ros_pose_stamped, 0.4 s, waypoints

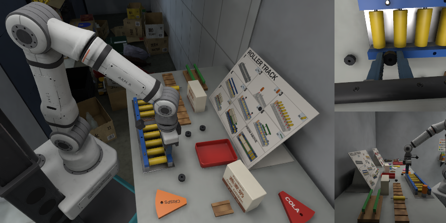R 221 -330 65, 0 0 -100, 65 76 0, 23. Base. Camera -152 -588 683, 60 41 -69, 56 -83 -1
pose: {position: {x: 0.2215, y: -0.3299, z: 0.0651}, orientation: {x: 0.347, y: 0.938, z: 0.001, w: 0.001}}
gripper: {position: 0.0230}
base: {forward: 0.0000, left: 0.0000, turn_left: 0.000}

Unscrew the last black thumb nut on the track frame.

pose: {position: {x: 0.2226, y: -0.3304, z: 0.0660}, orientation: {x: -0.097, y: 0.995, z: -0.002, w: 0.004}}
gripper: {position: 0.0140}
base: {forward: 0.0001, left: -0.0001, turn_left: 0.001}
